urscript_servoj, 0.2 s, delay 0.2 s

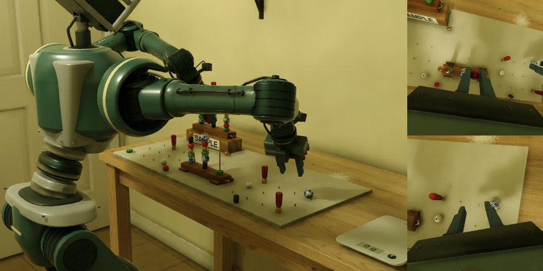R joints 102 68 -119 113 -109 45 31, 497 -287 88, 47 18 -87, 37 -93 0, 42. L joints 107 13 -99 114 -106 84 101, 422 -21 199, 49 -2 -87, -4 -100 0, 20. Torso joints 328. Base. Camera -619 -1265 590, 61 75 -26, 77 -63 -1
servoj([1.7868, 1.1844, -2.0804, 1.9699, -1.8964, 0.7854, 0.5452]) # right
rq_move(158) # right
servoj([1.8740, 0.2246, -1.7203, 1.9903, -1.8479, 1.4578, 1.7576]) # left
rq_move(210) # left
set_torso([0.328])
set_base([0.000, 0.000, 0.0000])

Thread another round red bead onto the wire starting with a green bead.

servoj([1.7431, 1.1963, -2.0817, 1.8295, -1.7970, 0.7163, 0.3691]) # right
servoj([1.8549, 0.0504, -1.7351, 1.9006, -1.8558, 1.4773, 1.8699]) # left
rq_move(219) # left
set_torso([0.330])
set_base([0.000, 0.000, -0.0001])
